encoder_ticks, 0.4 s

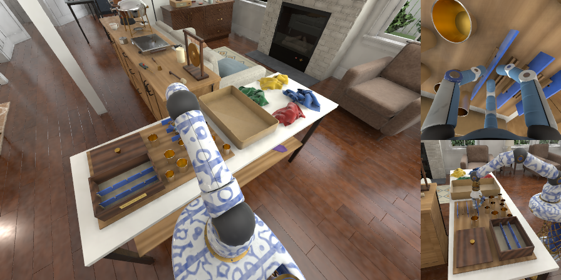R joints 5 56 -13 69 13 56 -18, 632 -120 53, 0 0 -100, 100 -3 0, 24, tips 0 -19 146, 18 10 146, -18 10 146. Torso joints 537. Base. Camera 4 109 756, 53 -35 -77, -55 -83 0
2102,2684,1902,2838,2195,2683,1847,24,0,-19,146,18,10,146,-18,10,146,537,0,0,2048

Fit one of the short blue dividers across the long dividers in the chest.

2103,2691,1904,2840,2196,2674,1845,11,0,-11,146,12,7,146,-12,7,146,537,0,0,2048
